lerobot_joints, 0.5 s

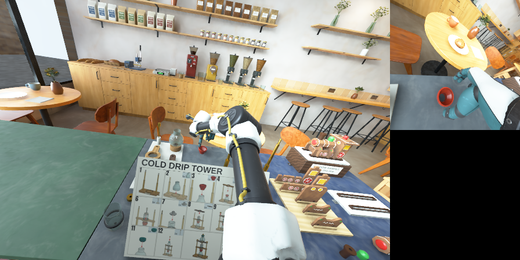R joints -43 119 62 93 -47 92, 432 -779 843, 0 0 -100, -3 -100 0, 80, tips 15 -1 124, 23 94 125, 7 94 125, -10 40 66, -21 39 60. Torso joints 204. Base. Head -57 23. Camera 131 -84 1323, 42 -77 -47, -83 -54 14
{"j1.pos": -42.6, "j2.pos": 118.6, "j3.pos": 62.1, "j4.pos": 92.6, "j5.pos": -46.7, "j6.pos": 92.4, "grip.pos": 84, "thumb_x.pos": 15.0, "thumb_y.pos": -0.9, "thumb_z.pos": 124.2, "index_x.pos": 23.3, "index_y.pos": 94.4, "index_z.pos": 125.2, "middle_x.pos": 6.7, "middle_y.pos": 94.4, "middle_z.pos": 125.2, "ring_x.pos": -9.7, "ring_y.pos": 39.9, "ring_z.pos": 66.3, "little_x.pos": -21.3, "little_y.pos": 38.6, "little_z.pos": 59.6, "t1.pos": 204.1, "forward.pos": 0.0, "left.pos": 0.0, "turn_left.pos": 0.0, "pan.pos": -57.3, "tilt.pos": 22.8}

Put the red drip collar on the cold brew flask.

{"j1.pos": -46.5, "j2.pos": 118.9, "j3.pos": 61.8, "j4.pos": 93.0, "j5.pos": -43.8, "j6.pos": 94.5, "grip.pos": 84, "thumb_x.pos": 15.1, "thumb_y.pos": -0.8, "thumb_z.pos": 124.2, "index_x.pos": 23.2, "index_y.pos": 94.6, "index_z.pos": 125.2, "middle_x.pos": 6.6, "middle_y.pos": 94.6, "middle_z.pos": 125.2, "ring_x.pos": -9.7, "ring_y.pos": 39.9, "ring_z.pos": 66.4, "little_x.pos": -20.8, "little_y.pos": 38.7, "little_z.pos": 59.0, "t1.pos": 204.1, "forward.pos": 0.0, "left.pos": 0.0, "turn_left.pos": 0.0, "pan.pos": -57.2, "tilt.pos": 22.8}
